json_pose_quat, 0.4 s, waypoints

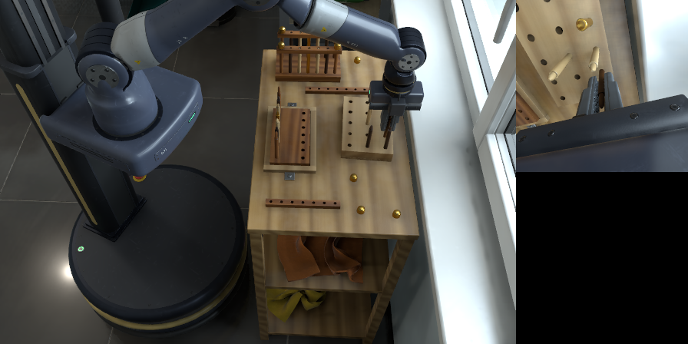R 608 268 71, 0 -1 -100, 91 41 0, 10. Base. Camera 749 -577 992, -31 51 -80, 88 47 -4
{"arm": {"position": [0.608, 0.268, 0.071], "rotation": [0.002, 0.541, 0.841, -0.002], "gripper": 0.010}, "base": [0.000, 0.000, 0.000]}

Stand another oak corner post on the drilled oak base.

{"arm": {"position": [0.607, 0.269, 0.073], "rotation": [0.003, 0.538, 0.843, 0.001], "gripper": 0.000}}
